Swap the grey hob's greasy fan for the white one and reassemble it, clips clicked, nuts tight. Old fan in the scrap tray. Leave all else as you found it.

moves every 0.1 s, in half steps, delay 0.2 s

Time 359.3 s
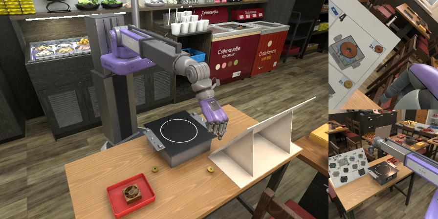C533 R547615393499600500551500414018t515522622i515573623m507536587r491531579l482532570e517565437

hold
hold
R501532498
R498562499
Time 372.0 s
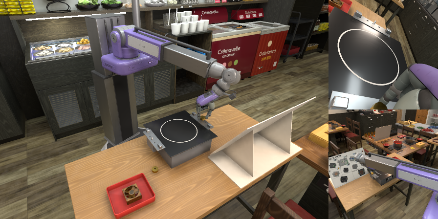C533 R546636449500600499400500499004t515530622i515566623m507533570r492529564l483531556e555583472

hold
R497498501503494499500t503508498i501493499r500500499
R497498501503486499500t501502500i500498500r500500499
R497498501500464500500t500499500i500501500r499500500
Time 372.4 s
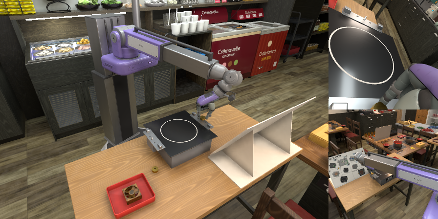C533 R546636449500600499400500506004t514530622i515567623m507533570r492529564l483531556e556584469

R498500499500440500500r499500500
R497500501500410500500t499499500r500500499
R497498501500390500500i500501500r500500499
R496496503498378499500t499497500i500503500
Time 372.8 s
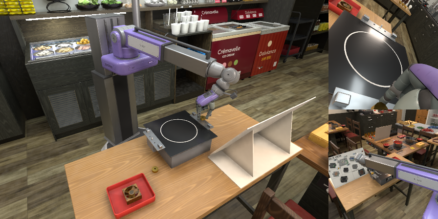C533 R547636449500600501405500469007t515528622i515569623m507533570r492528564l483531557e553584477

R496496503498374499500t500493499i500506500m500500505r500500503l500500505
R497498501498374499500t501494499i500504500m500501505r499501509
R497498501498376499500m500502511l500500506
R497498501499374497500m500501506l500501508
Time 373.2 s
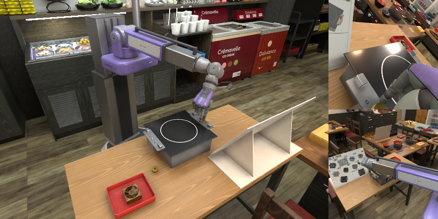C533 R546636449499600501449501414014t514524622i515572623m507533572r492528566l483531559e541583489

R496496500499376497500m500501504r500502506
R496496500499380497500m499501503r500501503
R496496500499384497500r500501503l500501502
R496496498500384496500m500501503l500501502
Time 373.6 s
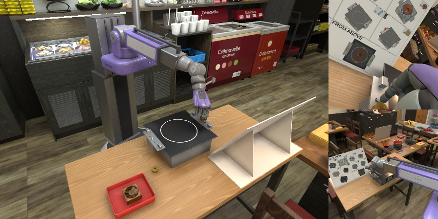C533 R546636449498600501529501404017t515522621i515573623m507534580r491530576l482532567e521583493

R496496498500382496500m500501503
R499496497502380496500m500501503l500500502
R499496497502378496500m500501503
R499496497504374497500m500501503
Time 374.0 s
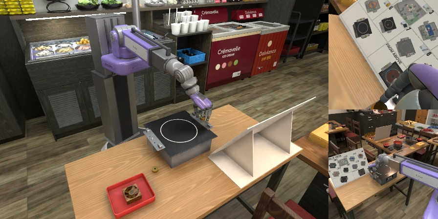C533 R546636449498600499592502460018t515521621i515573623m506535584r491531578l482532569e506583478

R498496499504374497500l500500501
R500496500504374497500
R500498500503374499500
R498498499503374499500
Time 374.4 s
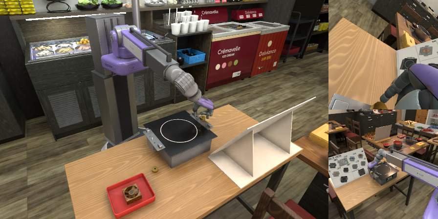C533 R546636449499600499595501531018t515521621i515573623m506536587r491531578l482532570e507583462

R498496499504376502500
R498496499504388502500
R500496500504406502500
R500496500504438502500
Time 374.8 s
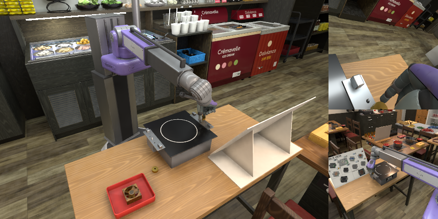C533 R546636449500600499541501591018t515521621i515573623m506536587r491531578l482532570e522583445

R500496500501470503500
hold
hold
R497498501500502500500
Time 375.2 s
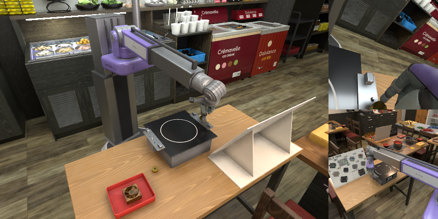C533 R546636449500600500506500600018t515521621i515573623m506536587r491531578l482532570e534584442

Rt500503501i500496500
R497498501500504500500t500504501i500495500
Rt500504500i500495500
R497498501500504500500t500505500i500494500
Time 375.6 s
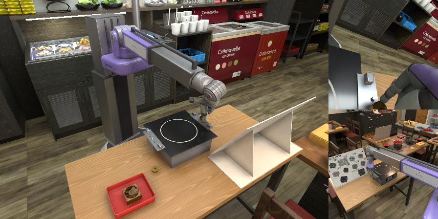C533 R546636449500600500507500600016t515523622i515571623m506536587r491531578l482532570e534584442

R497498501500504500500t500505500i501494499
R497498501500506500500i500499500
R497498501500508500500t500505500
R497498501501520498500t500501500
